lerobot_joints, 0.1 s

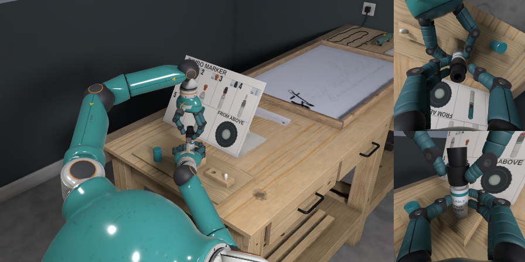R joints 69 -12 -38 79 -22 -48 130, 576 287 89, 81 56 -17, 57 -82 0, 25, tips 0 -21 145, 12 22 146, -12 22 146. L joints 117 71 -78 79 -77 97 138, 580 292 146, 1 0 -100, -22 97 0, 31, tips 0 25 145, 12 -24 146, -12 -24 146. Torso joints 407. Camera -430 -521 914, 68 53 -51, 61 -79 0
{"right_j1.pos": 69.2, "right_j2.pos": -12.0, "right_j3.pos": -38.4, "right_j4.pos": 79.2, "right_j5.pos": -22.4, "right_j6.pos": -47.8, "right_j7.pos": 130.1, "right_grip.pos": 20, "right_thumb_x.pos": 0.0, "right_thumb_y.pos": -20.5, "right_thumb_z.pos": 144.6, "right_index_x.pos": 11.5, "right_index_y.pos": 21.7, "right_index_z.pos": 146.1, "right_middle_x.pos": -11.5, "right_middle_y.pos": 21.8, "right_middle_z.pos": 146.0, "left_j1.pos": 117.2, "left_j2.pos": 70.8, "left_j3.pos": -77.6, "left_j4.pos": 78.7, "left_j5.pos": -77.5, "left_j6.pos": 97.1, "left_j7.pos": 137.7, "left_grip.pos": 25, "left_thumb_x.pos": 0.0, "left_thumb_y.pos": 24.6, "left_thumb_z.pos": 145.2, "left_index_x.pos": 11.5, "left_index_y.pos": -24.0, "left_index_z.pos": 146.2, "left_middle_x.pos": -11.5, "left_middle_y.pos": -23.8, "left_middle_z.pos": 146.4, "t1.pos": 406.9}

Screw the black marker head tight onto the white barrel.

{"right_j1.pos": 69.1, "right_j2.pos": -12.0, "right_j3.pos": -38.5, "right_j4.pos": 79.1, "right_j5.pos": -22.5, "right_j6.pos": -47.7, "right_j7.pos": 130.2, "right_grip.pos": 8, "right_thumb_x.pos": 0.0, "right_thumb_y.pos": 5.6, "right_thumb_z.pos": 132.6, "right_index_x.pos": 11.5, "right_index_y.pos": -2.2, "right_index_z.pos": 137.1, "right_middle_x.pos": -11.5, "right_middle_y.pos": -0.5, "right_middle_z.pos": 137.4, "left_j1.pos": 117.5, "left_j2.pos": 70.8, "left_j3.pos": -78.5, "left_j4.pos": 78.9, "left_j5.pos": -77.2, "left_j6.pos": 96.8, "left_j7.pos": 159.2, "left_grip.pos": 19, "left_thumb_x.pos": 0.0, "left_thumb_y.pos": 20.6, "left_thumb_z.pos": 145.2, "left_index_x.pos": 11.5, "left_index_y.pos": -20.1, "left_index_z.pos": 146.2, "left_middle_x.pos": -11.5, "left_middle_y.pos": -19.4, "left_middle_z.pos": 146.4, "t1.pos": 407.0}
